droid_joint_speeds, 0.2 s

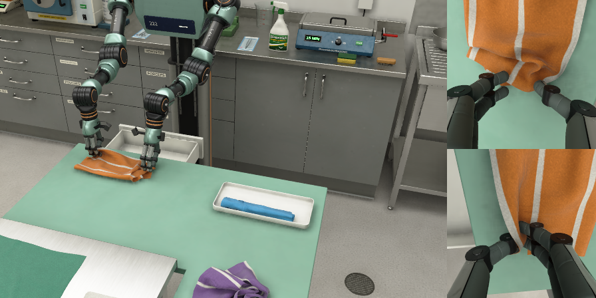R joints 45 -11 46 -3 -88 8, 645 -112 873, 5 9 -99, 100 0 5, 0, tips 0 -4 145, 12 1 146, -12 3 148. L joints 36 -13 60 -10 -78 6, 668 120 876, 31 -3 -95, -95 0 -31, 33, tips 0 25 145, 12 -25 147, -12 -25 147. Torso joints 780. Base. Camera 1964 764 1884, -81 -23 -55, -28 96 1

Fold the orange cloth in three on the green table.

[0.01, 0.00, -0.02, 0.00, 0.01, 0.00, 1.00, 0.000, 0.000, 0.000, 0.000, 0.000, 0.000, 0.000, 0.000, 0.000, -0.18, 0.04, 0.27, 0.03, -0.09, -0.07, 0.73, 0.000, 0.000, 0.000, 0.000, 0.000, 0.000, 0.000, 0.000, 0.000, 0.000, 0.000, 0.000, 0.00]
